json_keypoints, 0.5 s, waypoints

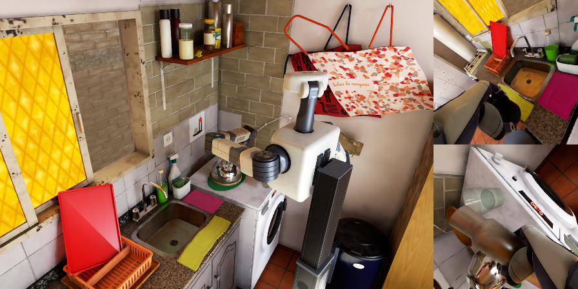R 491 -429 97, 97 23 3, 10 -32 -94, 14, tips 15 23 121, 20 57 123, 7 47 123, -12 53 120, -27 73 109. L 481 -50 315, 0 0 -100, -21 -98 0, 46, tips 14 -15 124, 21 -75 125, 5 -76 125, -13 -68 121, -28 -83 110. Base. Camera -470 1045 1211, 62 -64 -46, -71 -70 1
{"right": {"points": [374.3, -457.1, 94.4, 489.1, -423.5, 113.5, 492.6, -434.4, 81.3], "thumb": [15.5, 23.1, 121.2], "index": [20.2, 57.2, 122.7], "middle": [6.6, 47.3, 123.2], "ring": [-12.3, 52.7, 119.8], "little": [-27.0, 73.1, 109.2]}, "left": {"points": [481.2, -49.5, 434.9, 474.2, -81.7, 314.9, 487.7, -17.4, 314.9], "thumb": [14.4, -15.0, 124.3], "index": [20.6, -75.2, 125.3], "middle": [4.6, -76.2, 125.3], "ring": [-12.6, -68.1, 121.3], "little": [-27.7, -82.9, 109.8]}, "base": [0.0, 0.0, 0.000]}

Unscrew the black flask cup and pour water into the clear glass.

{"right": {"points": [373.9, -457.1, 96.3, 489.5, -425.6, 108.2, 491.4, -432.2, 88.9], "thumb": [19.4, 64.4, 105.4], "index": [19.9, 36.7, 114.5], "middle": [5.5, 38.7, 118.6], "ring": [-12.1, 50.6, 119.1], "little": [-27.1, 71.6, 109.3]}, "left": {"points": [480.5, -49.2, 435.5, 475.1, -74.1, 315.6, 485.6, -24.5, 315.5], "thumb": [16.8, -50.1, 114.8], "index": [19.5, -53.7, 119.8], "middle": [5.3, -62.1, 121.3], "ring": [-12.5, -66.5, 121.2], "little": [-27.6, -82.9, 109.8]}}
